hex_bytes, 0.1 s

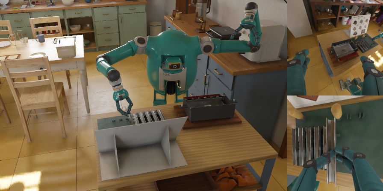R -121 844 1244, 27 94 -20, -94 22 -26, 0, tips 0 -8 145, 12 7 146, -12 7 147. L 599 510 1508, -31 65 -70, -95 -12 30, 126, tips 0 75 145, 12 -74 147, -12 -74 147. Base. Camera 940, -1 51 86, 100 3 0

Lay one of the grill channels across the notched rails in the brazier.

80F74E7F2800800800FFF800800800800800800800800800800800800800800800000800800800800800800800800800800800800
